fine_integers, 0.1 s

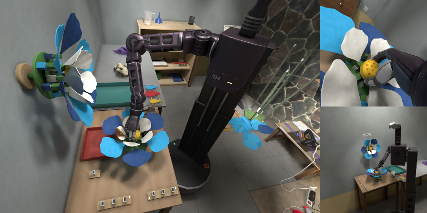R 423 -261 143, 0 -1 -100, 91 41 0, 48, tips 13 9 104, 20 71 105, 5 70 105, -8 34 49, -18 33 44. Base. Camera 742 70 809, -61 -37 -70, -60 80 10
42335,-26055,14292,17088,26305,-59,4834,1337,917,10443,1979,7058,10510,462,6964,10524,-819,3403,4858,-1789,3347,4375,0,0,0

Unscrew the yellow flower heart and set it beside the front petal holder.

42279,-25958,14333,9828,29789,-25,3357,1337,3017,10043,1879,5958,10410,562,5964,10324,-843,3487,4783,-1773,3439,4281,-5,21,-5
